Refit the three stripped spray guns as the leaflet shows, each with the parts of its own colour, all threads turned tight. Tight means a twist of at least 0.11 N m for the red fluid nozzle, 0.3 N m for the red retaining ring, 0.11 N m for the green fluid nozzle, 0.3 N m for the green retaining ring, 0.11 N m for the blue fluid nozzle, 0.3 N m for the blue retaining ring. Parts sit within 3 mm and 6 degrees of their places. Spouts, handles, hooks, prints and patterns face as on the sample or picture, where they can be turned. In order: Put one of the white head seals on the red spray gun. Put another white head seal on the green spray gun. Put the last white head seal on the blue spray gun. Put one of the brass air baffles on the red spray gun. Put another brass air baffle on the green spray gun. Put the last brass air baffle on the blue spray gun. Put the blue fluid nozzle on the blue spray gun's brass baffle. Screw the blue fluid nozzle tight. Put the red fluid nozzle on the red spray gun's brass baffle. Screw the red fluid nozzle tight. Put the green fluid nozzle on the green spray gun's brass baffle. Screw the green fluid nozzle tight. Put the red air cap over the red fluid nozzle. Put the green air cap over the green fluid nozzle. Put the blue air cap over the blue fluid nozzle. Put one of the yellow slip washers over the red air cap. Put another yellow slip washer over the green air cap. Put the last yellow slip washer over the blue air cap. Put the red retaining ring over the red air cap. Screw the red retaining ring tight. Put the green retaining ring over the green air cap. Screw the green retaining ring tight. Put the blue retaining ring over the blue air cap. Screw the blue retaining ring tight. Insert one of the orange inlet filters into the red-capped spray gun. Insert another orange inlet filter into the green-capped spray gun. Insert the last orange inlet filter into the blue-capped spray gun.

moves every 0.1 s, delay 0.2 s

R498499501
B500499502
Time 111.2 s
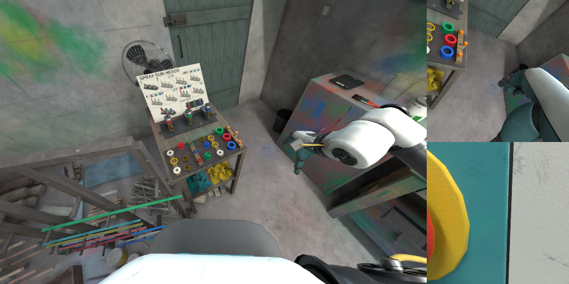C552 R568605320500600500502500600096t515488623i521606624m504606625r487607622l472604602e626570243 E501551

B501497508
B501493517
B502490526
B502487534
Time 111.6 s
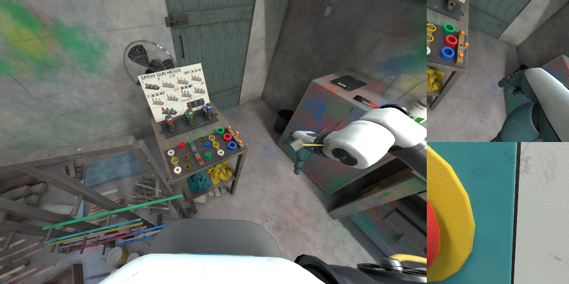C552 R568605320500600500502500600096t515488623i521606624m504606625r487607622l472604602e627569243 E501551

B503484542
B504480550
B505478557
B505476563
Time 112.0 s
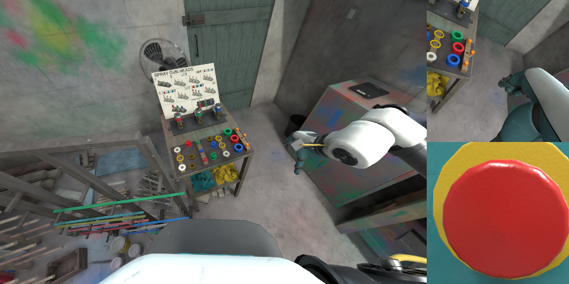C552 R568605320500600500502500600096t515488623i521606624m504606625r487607622l472604602e627569243 E501551

B505474568
B506472572
B507471577
B507469581
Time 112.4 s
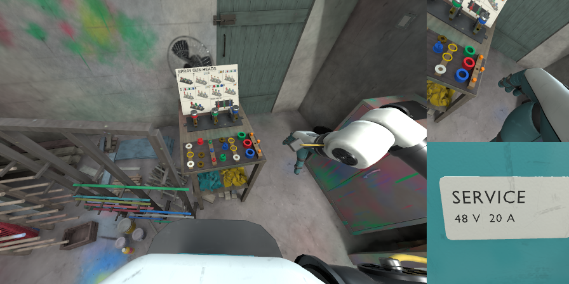C552 R568605320500600500502500600096t515488623i521606624m504606625r487607622l472604602e626569243 E501551

B507468583
B507468584
B508468584
B507468584
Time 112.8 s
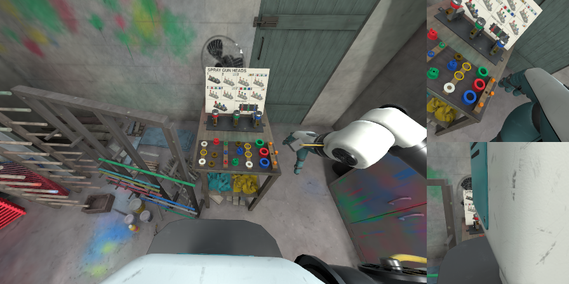C552 R568605320500600500502500600096t515488623i521606624m504606625r487607622l472604602e626569243 E501551

B507468582
B507470579
B507471577
B506472573
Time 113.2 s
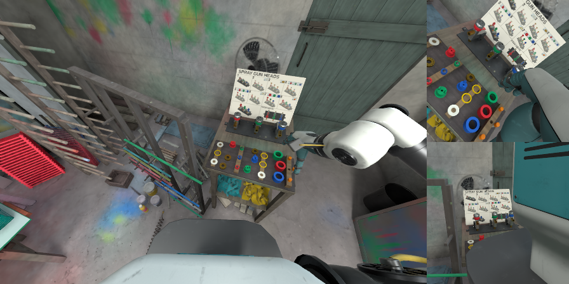C552 R568605320500600500502500600096t515488623i521606624m504606625r487607622l472604602e626570243 E501551

B505474568
R497498501 B505476562
B505479555
B504481549
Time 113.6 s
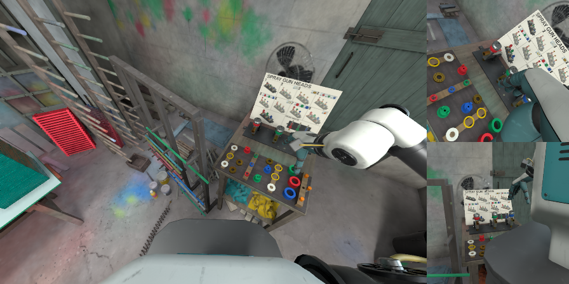C552 R568605320500600500502500600096t515488623i521606624m504606625r487607622l472604602e625570243 E501551

B503484541
B502487533
B502491524
B501494516
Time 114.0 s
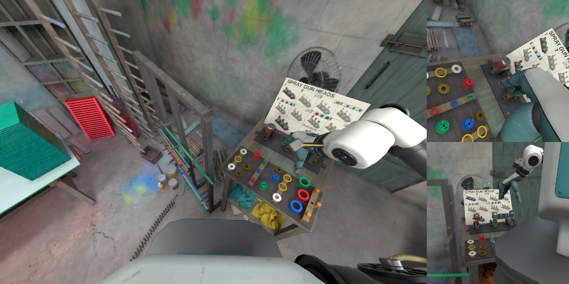C552 R568605319500600500502500600096t515488623i521606624m504606625r487607622l472604602e625570243 E501551

B500497508
hold
hold
hold
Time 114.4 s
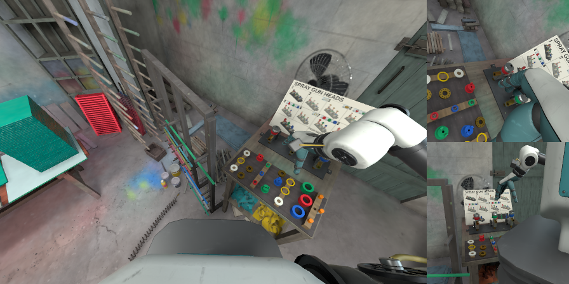C552 R568605319500600500502500600096t515488623i521606624m504606625r487607622l472604602e626570243 E501551

hold
hold
E495499
E474496
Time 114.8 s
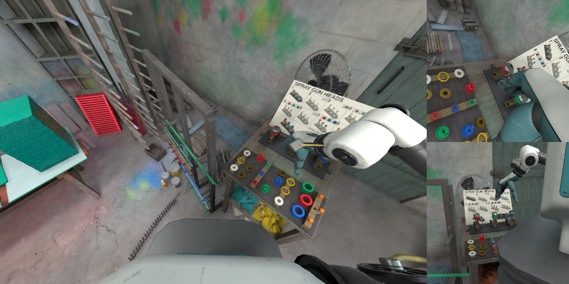C552 R568605320500600500502500600096t515488623i521606624m504606625r487607622l472604602e626569243 E501551

E442492
E409487
E386484
E380483
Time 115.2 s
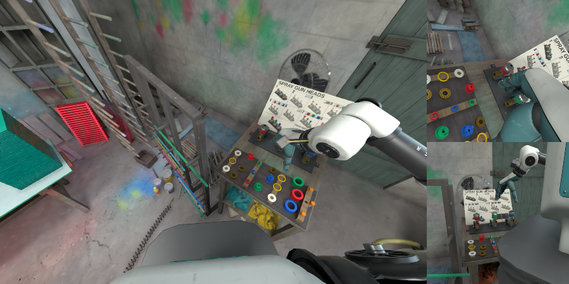C550 R550605330500600500483500599096t515488623i521606624m504606625r487607622l472604602e621570266 E490549

E394485
E424490
hold
hold
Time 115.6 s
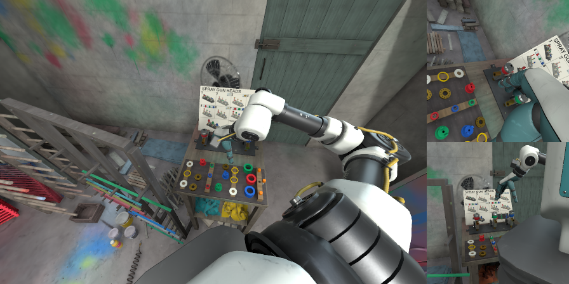C547 R500606340500600500441500581096t515488623i521606624m504606625r487607622l472604602e593571315 E464546

hold
hold
hold
hold
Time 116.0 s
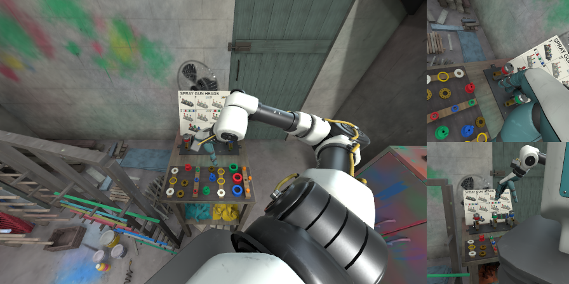C546 R493607340500600500436500577096t515488623i521606624m504606625r487607622l472604602e587571321 E460545

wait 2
Ri501500500r500492501l500499501
Ri502500500m501500500r500462496l502480507
Rm502500500r502438471l505448498
Ri502500500m502500500r503448450l507439471
Rr503476452l505461452
Rl502488465
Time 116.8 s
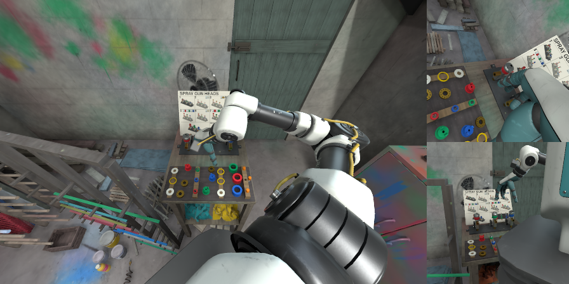C546 R493607340500600500436500577096t515488623i523605624m505606625r488551604l475563606e587571321 E460545

Rl500501484
hold
R496499501498502502500t500511501i500485501m500488500l500501497
R492499503494505505500t500512501
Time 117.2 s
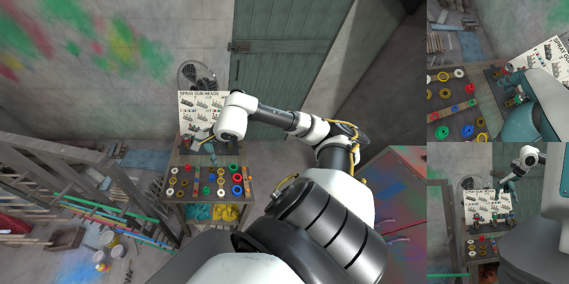C546 R493607340500600500436500577096t515488623i524605624m506606625r490540567l478539562e587571321 E460545

R487500507489509509500t500513501i500488500m500488500
R483500512485513514500t500512500i500489500m500488500
R480500516481517518500t500512500i500488500m500488500
R478499518477520521500t500511500i500489500m500488500
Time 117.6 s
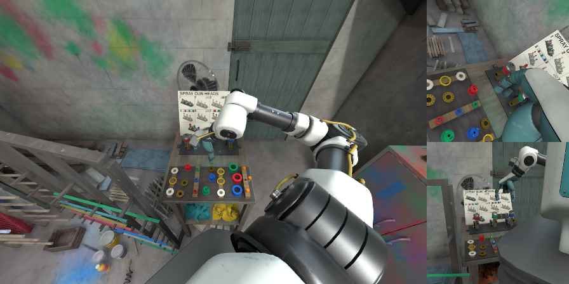C546 R490607342491599490442503582074t515502625i524589625m506592625r490540567l478539560e585576320 E460545

R477497520475521524500t500511500i500495500m500489500
R477496521474521524500t500503500i500496500m500495500
R479494520474521524500t500503500m500496500
R479492518474521525500t500500499m500499500
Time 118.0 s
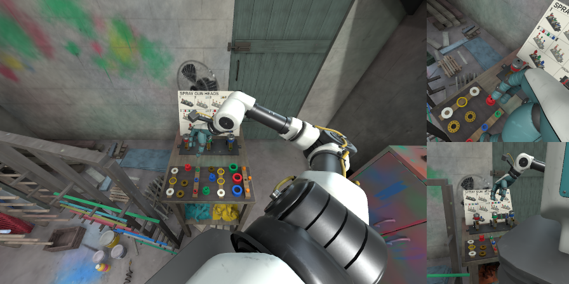C546 R481606348458585468463516591046t515516625i524577626m506577625r490540567l478539560e584582319 E460545

R481490517475519524500t500506499i499497499m500496499r500501498l501500499
R481488515476518525500t500502500i500498500m500498500r500500499l501500500
R483486513476517525500t500507499i500497499m500497499r500500498l500500499
R484484512476516525500t500499500i500502500m500502500r500500501l500499500
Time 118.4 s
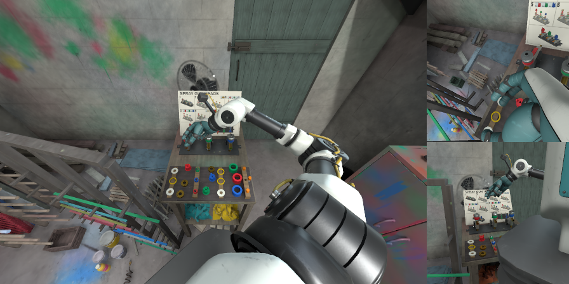C546 R472602355425552459478540589040t515519624i523574625m506574625r490540565l479539559e581589317 E460545

R486483511476515525500
R488483510476515525500t500497501
R490483510476514525500
R492484510476513525500
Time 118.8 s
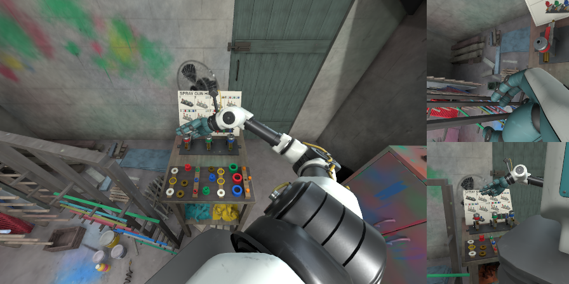C546 R466595360406511466479560577040t515519624i523575625m506575625r490540566l479539559e579596314 E460545

R494485510477513525500
R497487511477513524500
R499489511478512524500
R501491512478512524500
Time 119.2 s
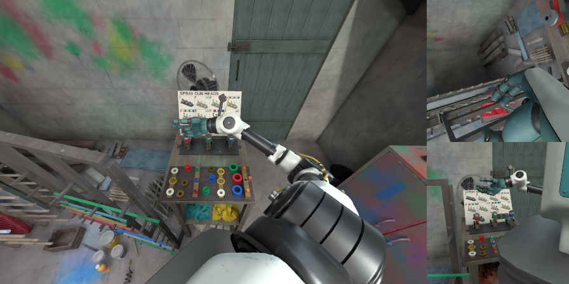C546 R463587366405471487469574560042t515519624i523575625m506575625r490540566l479539559e575605309 E460545

R502494513478512523500
R503497514478513523500
R504500515479513523500
R506502515479513523500
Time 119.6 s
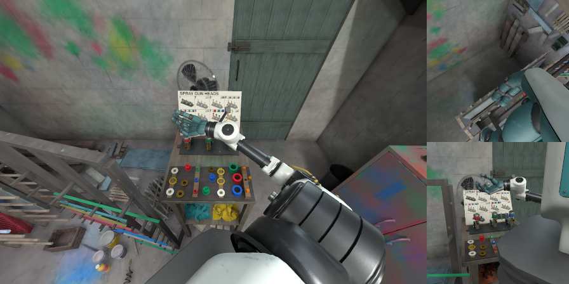C546 R465584372419443515453577543042t515519624i523575625m506575625r490540566l479539559e570614302 E460545

R506504516480512523500
R506506516480513523500
R506507516481513522500
R506507515482513522500
